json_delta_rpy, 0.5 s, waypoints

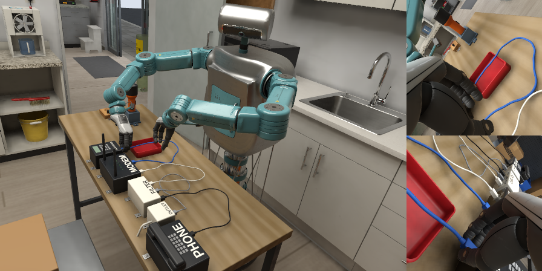R 567 -87 893, 16 5 -99, -3 100 4, 12, tips 16 34 124, 22 60 126, 5 61 125. L 484 80 982, 14 -10 -99, 12 99 -8, 31, tips 15 -24 124, 21 -70 125, 4 -70 126. Base. Camera 941 913 1520, -55 -70 -46, -82 57 10

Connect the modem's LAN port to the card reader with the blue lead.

{"right": {"position": {"x": -6.6, "y": 1.5, "z": 0.9}, "rotation": {"roll": -0.5, "pitch": 1.3, "yaw": 6.5}, "grip": 0.13, "thumb": {"thumb_x": 0.2, "thumb_y": -0.1, "thumb_z": -0.6}, "index": {"index_x": 0.1, "index_y": 1.1, "index_z": -0.7}, "middle": {"middle_x": 0.0, "middle_y": -0.7, "middle_z": -0.7}}, "left": {"position": {"x": -0.1, "y": -0.1, "z": 0.1}, "thumb": {"thumb_x": -0.1, "thumb_y": -0.2, "thumb_z": -0.1}, "index": {"index_x": 0.0, "index_y": -0.5, "index_z": 0.3}, "middle": {"middle_x": 0.0, "middle_y": 0.1, "middle_z": 0.0}}, "base": {"forward": -0.1, "left": 0.0, "turn_left": 0.0}}
